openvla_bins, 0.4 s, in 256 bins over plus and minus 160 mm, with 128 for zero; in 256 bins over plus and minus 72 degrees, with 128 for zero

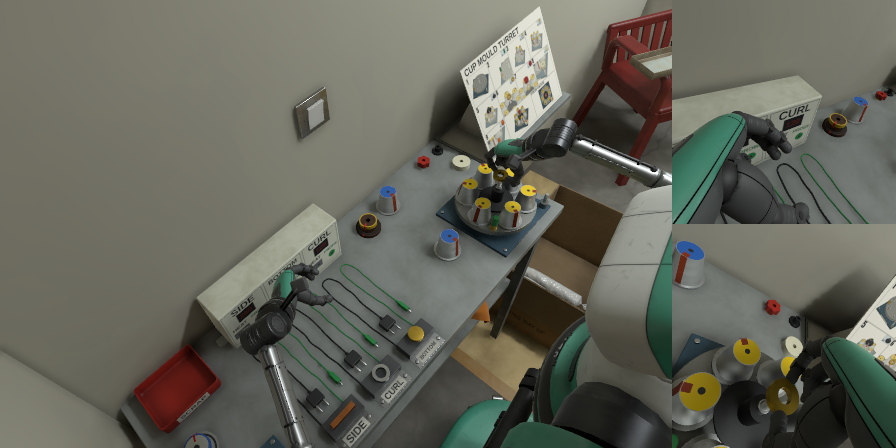R 419 -119 1158, 10 62 78, -51 -64 58, 18, tips 17 24 107, 17 69 107, 6 45 63, -10 43 56, -22 42 51. L -36 133 973, 68 13 73, 50 65 -58, 54, tips 15 -12 125, 24 -81 126, 7 -81 125, -10 -40 66, -22 -39 59. Base. Camera 1000, -10 -62 -78

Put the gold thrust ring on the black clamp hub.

129 131 129 128 128 128 7 128 128 128 128 128 128 128 128 128 128 128 128 128 128 128 128 128 128 128 128 128 144 128 128 128 128 128 128 128 128 128 128 128 128 128 128 128 128 128 128
